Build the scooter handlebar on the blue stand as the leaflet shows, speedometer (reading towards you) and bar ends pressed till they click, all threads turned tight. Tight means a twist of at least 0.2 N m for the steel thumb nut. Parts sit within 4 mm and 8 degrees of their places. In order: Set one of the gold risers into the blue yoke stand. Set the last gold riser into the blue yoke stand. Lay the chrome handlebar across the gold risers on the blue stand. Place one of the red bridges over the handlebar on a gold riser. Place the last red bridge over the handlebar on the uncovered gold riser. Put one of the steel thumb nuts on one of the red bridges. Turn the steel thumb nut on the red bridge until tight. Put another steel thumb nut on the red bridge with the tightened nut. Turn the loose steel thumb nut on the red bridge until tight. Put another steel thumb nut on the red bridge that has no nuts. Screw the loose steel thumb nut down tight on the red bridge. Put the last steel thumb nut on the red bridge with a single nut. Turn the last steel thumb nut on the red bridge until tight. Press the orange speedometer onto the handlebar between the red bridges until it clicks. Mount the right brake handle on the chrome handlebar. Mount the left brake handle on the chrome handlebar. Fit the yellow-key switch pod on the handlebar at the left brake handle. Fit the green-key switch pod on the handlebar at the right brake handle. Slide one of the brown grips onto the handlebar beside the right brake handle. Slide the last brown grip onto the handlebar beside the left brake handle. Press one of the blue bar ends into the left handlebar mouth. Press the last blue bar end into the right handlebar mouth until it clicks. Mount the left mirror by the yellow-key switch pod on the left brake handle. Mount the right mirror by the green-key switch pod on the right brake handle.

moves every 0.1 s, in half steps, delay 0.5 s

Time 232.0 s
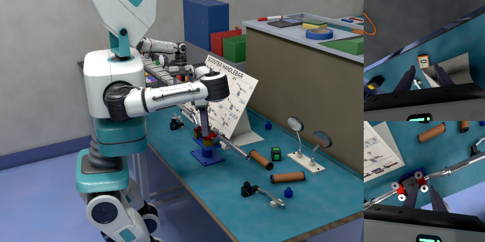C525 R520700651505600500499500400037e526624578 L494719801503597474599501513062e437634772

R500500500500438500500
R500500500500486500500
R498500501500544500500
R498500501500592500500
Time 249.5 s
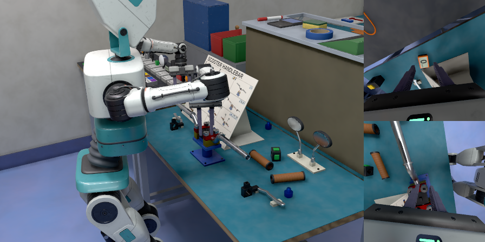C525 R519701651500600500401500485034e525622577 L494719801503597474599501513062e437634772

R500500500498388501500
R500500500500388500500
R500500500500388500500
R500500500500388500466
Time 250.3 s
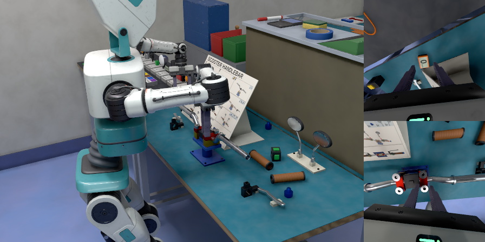C525 R519701651500600500540500408034e526626577 L494719801503597474599501513062e437634772

R498500501500544500500e499488503
R498500501500590500500
R498500501500608500500
R498500501500612500500
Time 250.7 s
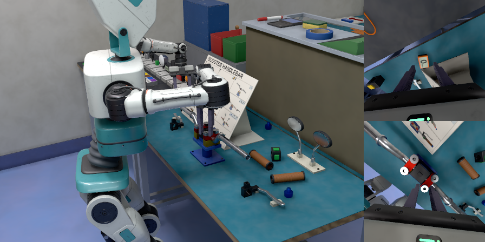C525 R520701651500600500593500464024e526628577 L494719801503597474599501513062e437634772

R500500500500612500500
R500500500500614500500
R500500500500614500500
R500500500500614500500e499488503
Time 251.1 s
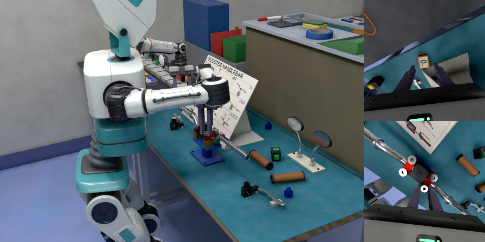C525 R520701651500600500577500437023e526626577 L494719801503597474599501513062e437634772

R500500500500614500500
R500500500500612500500
R500500500499612498500
R500500500499614498500
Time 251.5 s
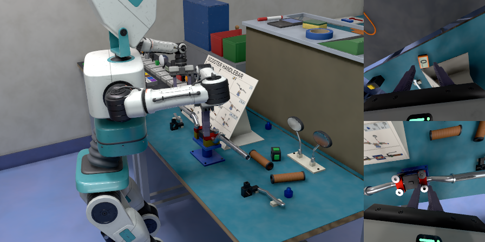C525 R519701651500600500503500400023e526626577 L494719801503597474599501513062e437634772

R499500498500614500500
R499500498500614500500e497484499
R497500499499614498500
R497500499499614498500
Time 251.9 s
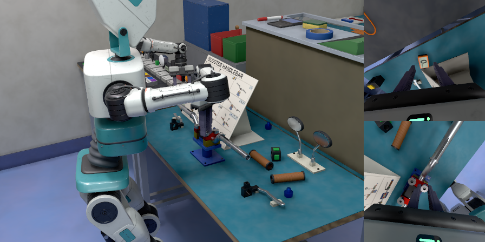C525 R520701651500600500426500432023e526624577 L494719801503597474599501513062e437634772

R497500499500614500500
R497500499500614500500
R497500499499614498500
R497500499499612498500
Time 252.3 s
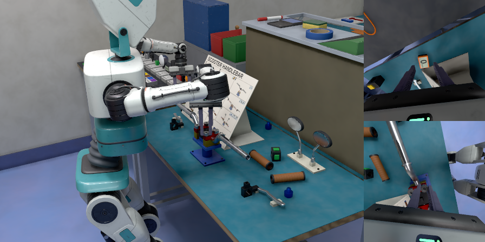C525 R520701651500600500403500522023e525621578 L494719801503597474599501513062e437634772

R497500499500612500500e496482506
R498500501500614500500
R498500501500614500500
R498500501500614500511
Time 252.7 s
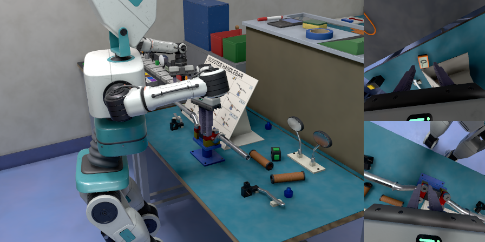C525 R520701651500600500454500589023e525618578 L494719801503597474599501513062e437634772

R498500501500614500500
R498500501502606499500
R498500501502568499500
R500500500500524500500
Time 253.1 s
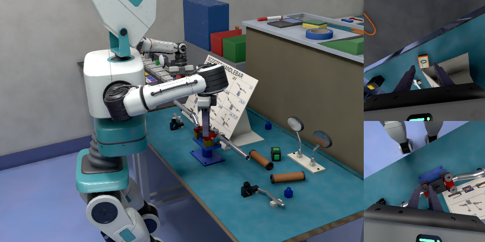C525 R520701651500600500536500593023e524615579 L494719801503597474599501513062e437634772

hold
hold
hold
hold
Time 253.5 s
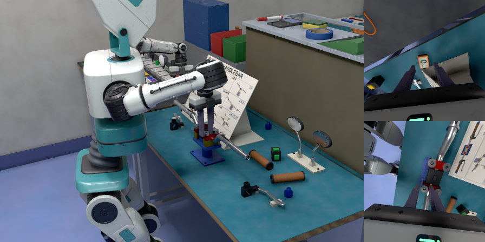C525 R519701651500600500589500546034e523613579 L494719801503597474599501513062e437634772

R500500500500452500500
R500500500500402500500
R500500500500386500500e503510497
R500500500500384500500
R500500500500384500500
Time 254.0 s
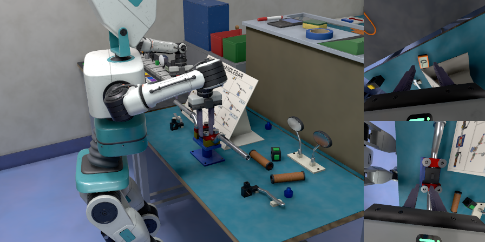C525 R519701651500600500593500536034e523612580 L494719801503597474599501513062e437634772

R500500500500384500500
R500500500500384500500
R500500500500386500500
R500500500500386500500
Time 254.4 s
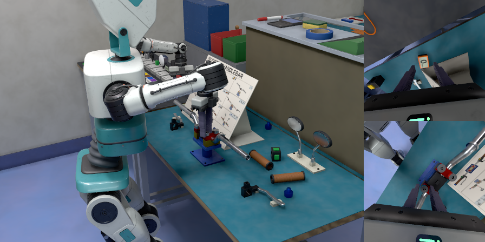C525 R519701651500600500538500592034e524615579 L494719801503597474599501513062e437634772

R500500500500384500500
R500500500500384500500e501506497
R500500500500384500500
R500500500500384500500
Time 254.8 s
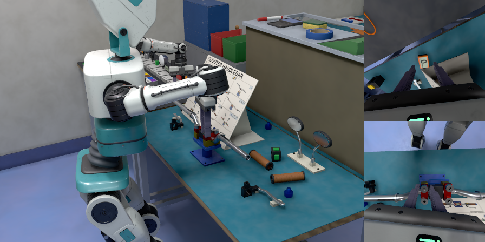C525 R519701651500600500453500588034e525619578 L494719801503597474599501513062e437634772

R500500500500384500500
R500500500500386500500
R499500498498386501500
R500500500498384501500
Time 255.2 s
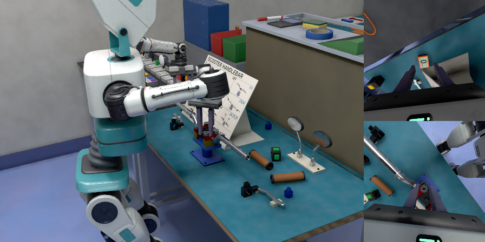C525 R519701651500600500402500520034e525621578 L494719801503597474599501513062e437634772

R501500502500384500500e500504500
R500500500500384500500
R499500498500384500500
R500500500498386501500
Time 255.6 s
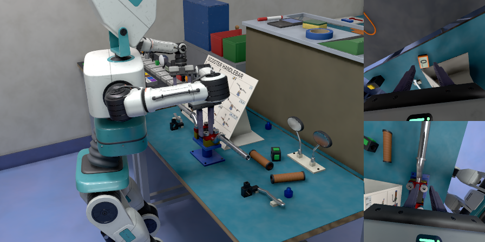C525 R519701651500600500422500437034e526624577 L494719801503597474599501513062e437634772

R500500500498386501500
R500500500500384500500
R500500500500384500466e501502496
R500500500500384500500
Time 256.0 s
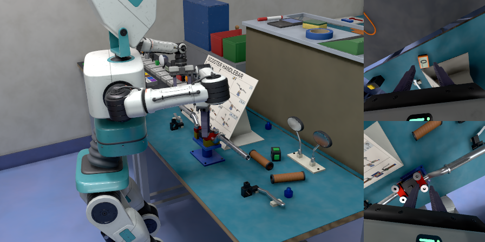C525 R519701651501600500489500401034e526625577 L494719801503597474599501513062e437634772

R500500500498392501500
R500500500498434501500
R500500500500486500500
R498500501502544499500
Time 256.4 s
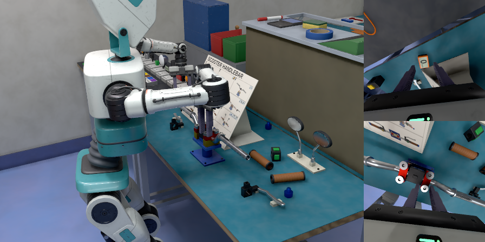C525 R519701651500600500577500437034e526627577 L494719801503597474599501513062e437634772

R498500501500590500500
R498500501500610500500
R498500501500614500500e499488503
R498500501500614500500
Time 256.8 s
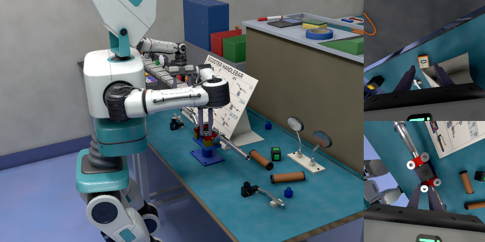C525 R520701651500600500598500481023e526628577 L494719801503597474599501513062e437634772

R498500501500614500500
R500500500502616499500
R500500500502616499500
R500500500500614500500
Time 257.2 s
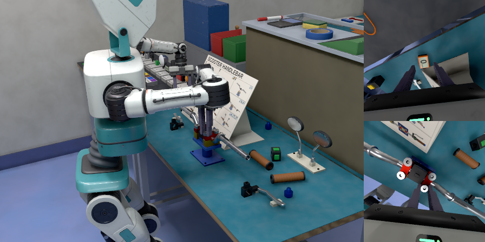C525 R519701651500600500559499419023e526626577 L494719801503597474599501513062e437634772

R500500500500614500500e499488503
R499500498500616500500
R499500498500616500500
R499500498500616500500
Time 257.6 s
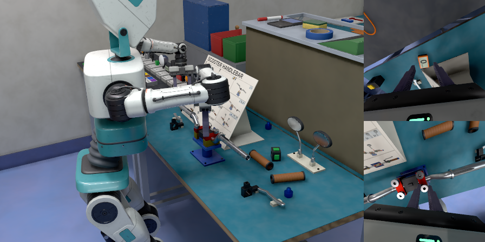C525 R519701651500600500477500403023e526625577 L494719801503597474599501513062e437634772

R499500496500616500500
R497500497500616500500e497484499
R497500499500616500500
R498500501500616500500
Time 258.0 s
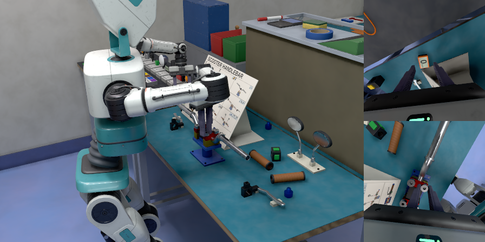C525 R519701652500600500412500453024e526623578 L494719801503597474599501513062e437634772

R498500501500616500500
R498500501500614500500
R498500501500616500500
R500500500500614500500e496482501
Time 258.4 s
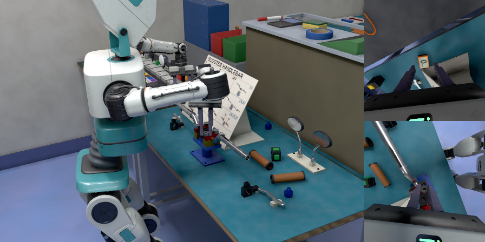C525 R520701651500600500404500526024e525621577 L494719801503597474599501513062e437634772

R500500500499614498500
R500500500499616498500
R502500499500614500500
R501500497500616500500
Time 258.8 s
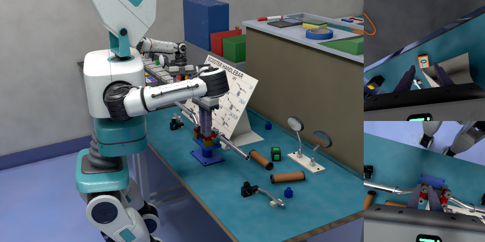C525 R519701651500600500458500591024e525619578 L494719801503597474599501513062e437634772

R499500498500608500500
R499500498500568500500
R499500498498526501500
hold
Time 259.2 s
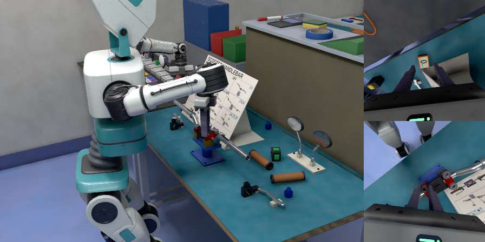C525 R519701652500600500540500592024e524616579 L494719801503597474599501513062e437634772

hold
R497500497501508502500
R497500497501516502500
R497500497500512500500
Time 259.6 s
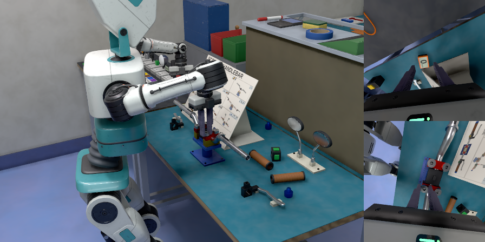C525 R520702651500600500586500551024e524613579 L494719801503597474599501513062e437634772

hold
hold
R495500497499510503500
R495500497499516503500
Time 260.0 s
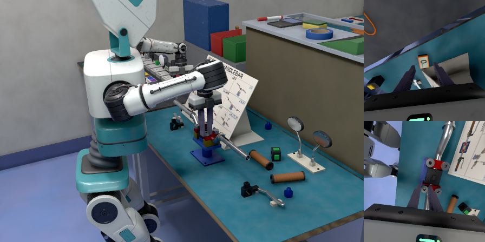C525 R520701651500600500588500547023e524613579 L494719801503597474599501513062e437634772

R494500496498512501500
hold
hold
R500500500500500500500
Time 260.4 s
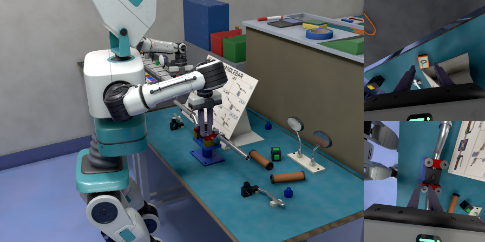C525 R520701651500600500591500542023e523613579 L494719801503597474599501513062e437634772

hold
hold
hold
R499500498500500500515
hold
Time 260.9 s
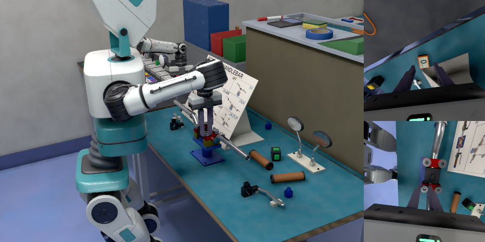C525 R520701651500600500593500538023e523613579 L494719801503597474599501513062e437634772

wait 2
R501498502
R498482501500502500500 L499514498
R495462497501502502519 L498532494
R500446481500490500500 L499544490499498498500
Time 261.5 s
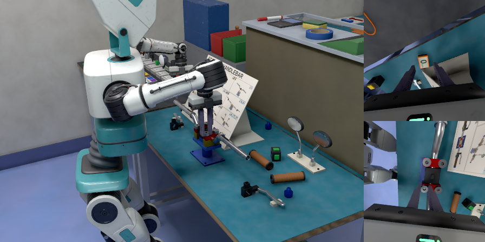C525 R520701651500600500593500538027e523613579 L494719801503597474599501513062e437634772

R510440459497476499500 L499548490
R515452436497458499500 L499542492
R517472417496444499500 L502530493502500499460
R517484412495436497500 L503516495502498499460
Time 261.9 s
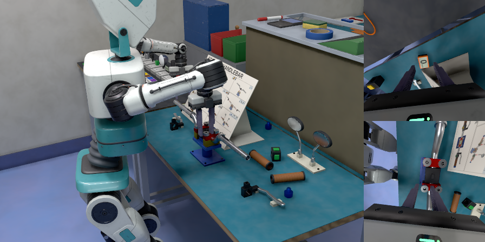C525 R519700651500600500593500537038e523612579 L494720801503597474599501513062e437634772

R516490415496434495500 L499506498500498500460
R517494417496434495500 L500500500500500500500
R519496418496434495500 L500498500500502500460
R522496421497434497500 L500500500500500500490
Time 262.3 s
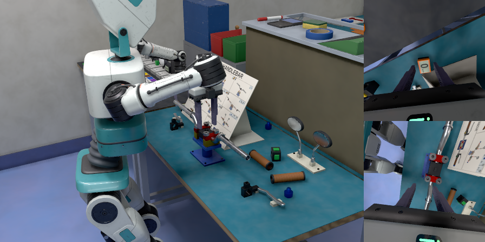C525 R521688640501600499581500558057e521607564 L494731799504597474599500514062e438637771

R523496423496434495500 L500500500500500500490
R524498425498434494500e458518423 L500500500500500500490
R524500427501434496500e450518426
R528502432501434496500e450526430
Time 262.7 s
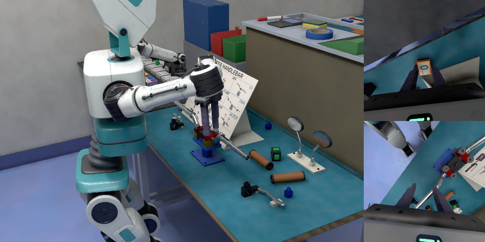C525 R525686624505600498549499587057e518609550 L494732798504597475599500515039e438638772

R529502436500434494500
R531504439500434494500
R532508443503432495500 L501498502
R534510449503432497500 L503482501
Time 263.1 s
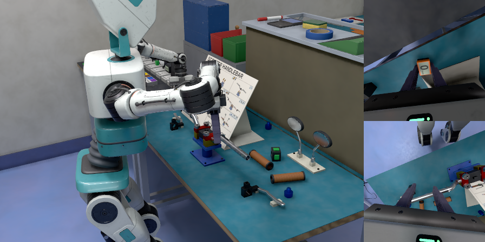C525 R530685604509600501494499600057e506615528 L494732798504597474599500515039e438638771

R533512453503434495500 L502464499
R531518460504434494500 L499456498
R532522468505434496500 L498456501
R532528477504432499500e502506499 L500472500
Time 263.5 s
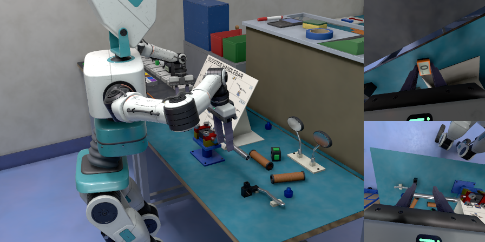C525 R537686590511599508446499584057e496622516 L494732799504597474599500515039e438638771

R530536484506432498500e513504508 L500490500
R528546495506434498500e521508514 L500500500
R525556504506434498500
R519564519504438499500
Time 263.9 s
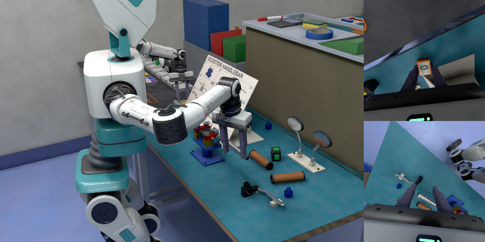C525 R543688581509598516415499553057e491626512 L494726798504597475599500515039e435636772

R513572532504444499500
R506564532504458499500
R502544525504474499500
R500522513502486499500
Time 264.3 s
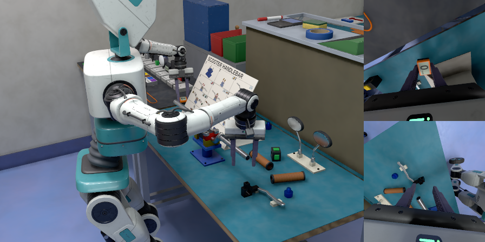C525 R551698578498597523400498498057e496629515 L494722799504597475599500515039e434635772

hold
hold
R500500500
hold
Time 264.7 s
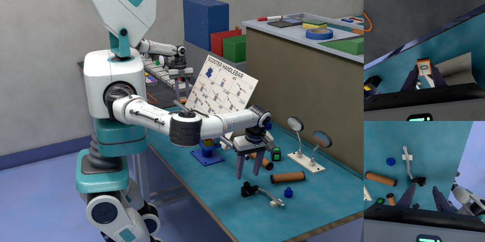C525 R553712584489597524408499462057e504633521 L494722799504597475599500515039e434635772

L489490493
L475478483
L458462470500498500500
L448450456
L450442443498496501500
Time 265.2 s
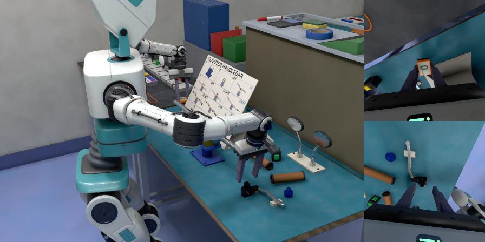C525 R553714585488596524409499458057e504634522 L494722799504597475599500515039e434635772

L455440435498496501500
R500500500 L465440427498496501500
L478440421498496501500
L491442416498496501500e473518490
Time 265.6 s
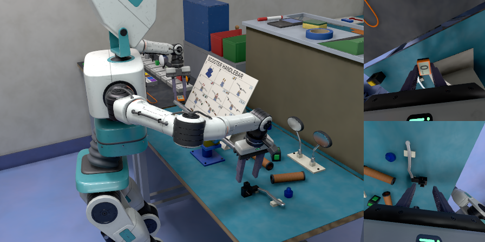C525 R553714585488596524409499458057e504634522 L487716794504597475599500516039e419635772

L501446413496496501500
L509450413496496501500
L517452410496496501500
L523454410498496501500
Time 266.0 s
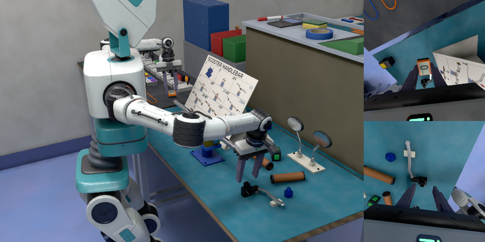C525 R553714585488596524409499458057e504634522 L479705781506597476598499518039e406638769

L527458411498496501500
L532460412498496501500
L534462411498494501500
L536466410497494499500
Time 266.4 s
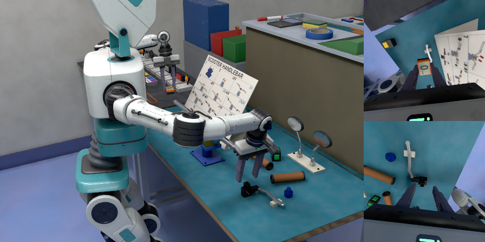C525 R553714585488596524409499458057e504634522 L479693762506597476598499522039e401640768

L538468412497494499500
L538470412498494501500
L540474411498494501500e578458500
L539478409497494499500
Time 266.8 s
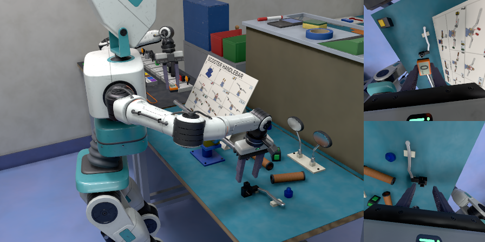C525 R553714585488596524409499458057e504634522 L486682740507597476597500526039e411635771

L539480409499494498500
L539486407499494498500
L539492407497494499500
L539504407497492499500e584464468
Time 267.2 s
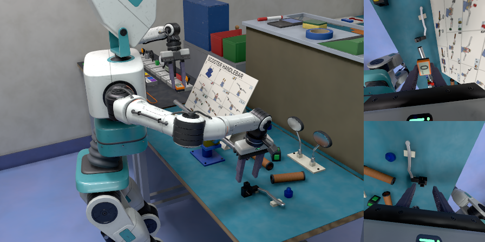C525 R553714585488596524409499458057e504634522 L494675720507597476595500530039e428627772

L539516409497492499500e584466460
L539528413499494498500
L536540419499494498500
L536554425497494499500
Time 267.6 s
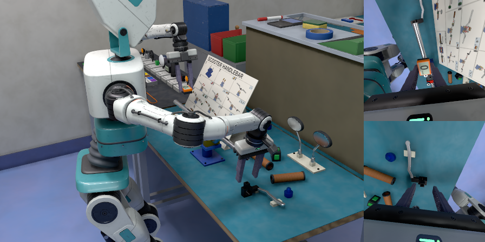C525 R553714585488596524409499458057e504634522 L502671700509597477594500534039e447618768

L539564432497494499500
L536568444499494498500
L533568453e551518458
L524558471499498498500e533516472
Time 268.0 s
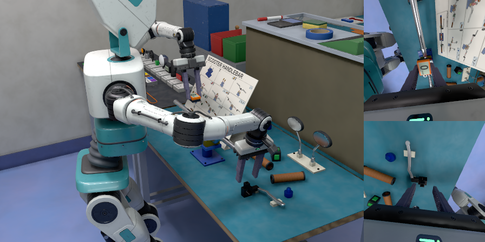C525 R553714585488596524409499458057e504634522 L510675682510597477592500539039e462613761

L511542490
L504524501
hold
hold
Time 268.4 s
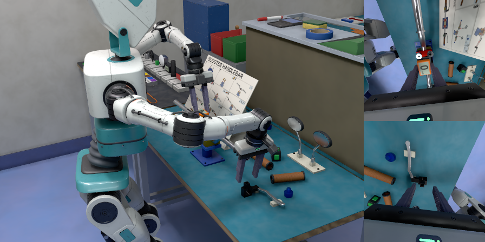C525 R553714585488596524409499458057e504634522 L517688667511597477590500543039e478615750

hold
hold
L500500500
L502504499
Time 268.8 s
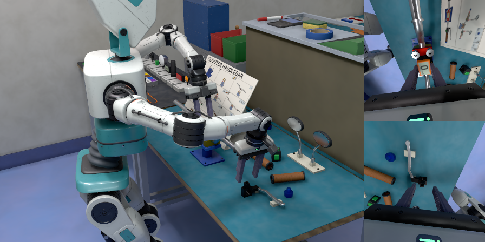C525 R553714585488596524409499458057e504634522 L520698663512597477590500543039e483618746

L502508499
L501510502
L501508502
L500508500
L500508500
hold
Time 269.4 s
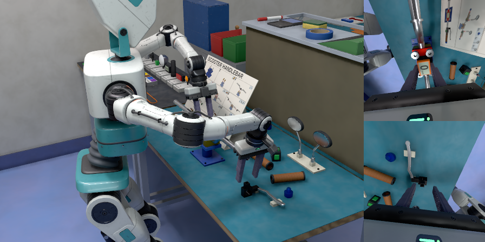C525 R553714585488596524409499458057e504634522 L520698663512597477590499543039e483619746

hold
hold
L500506500
L500512500
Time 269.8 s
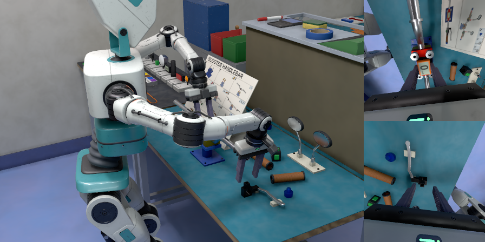C525 R553714585488596524409499458057e504634522 L521700663512597477590499543039e483620746

L498516501
L498524501
L498530501
L498534501
L498534501
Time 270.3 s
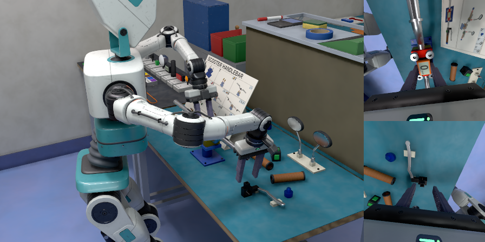C525 R553714585488596524409499458057e504634522 L521701663512597477590499543039e483620746

hold
hold
L498524501
L498514501
